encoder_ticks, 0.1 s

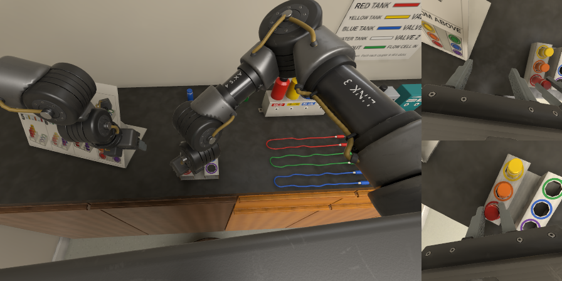R joints 94 -6 -118 117 -58 -33 -5, 414 43 79, 34 25 -91, 55 -84 -3, 26. L joints 104 30 -118 133 -67 -24 1, 457 202 147, 34 -6 -94, -15 -99 0, 70. Torso joints 913. Base. Head -7 56. Camera 120 -7 642, 55 -7 -83, -12 -99 0
3121,1984,701,3375,1387,1670,1990,26,3234,2389,710,3564,1288,1771,2057,70,913,0,0,2048,1969,2686

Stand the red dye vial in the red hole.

3105,1959,683,3357,1372,1653,2001,14,3235,2385,710,3562,1287,1772,2060,70,913,0,0,2048,1969,2686
